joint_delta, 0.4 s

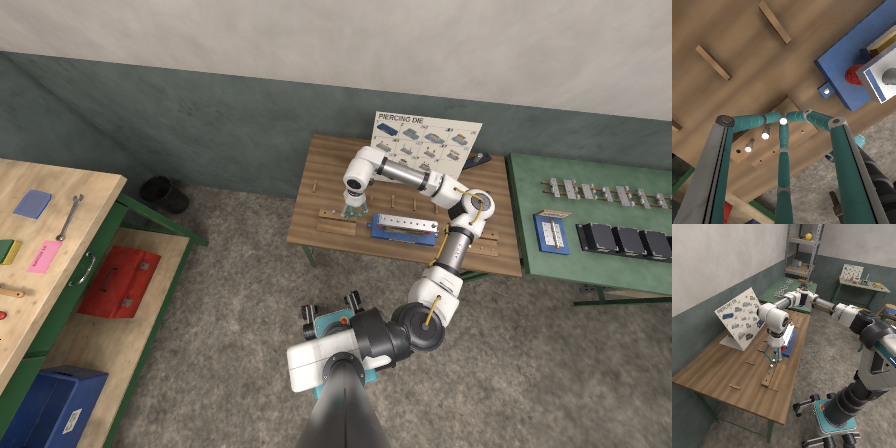R joints 96 53 -85 105 -90 94 57, 507 -191 56, 0 0 -100, -100 7 0, 9, tips 0 -12 199, 9 5 200, -9 5 200. Torso joints 260. Base. Camera 136 -23 939, 36 -9 -93, -26 -97 0

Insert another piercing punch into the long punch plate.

R535497522492534543494491t500506498i493495497m507495497 B500500500
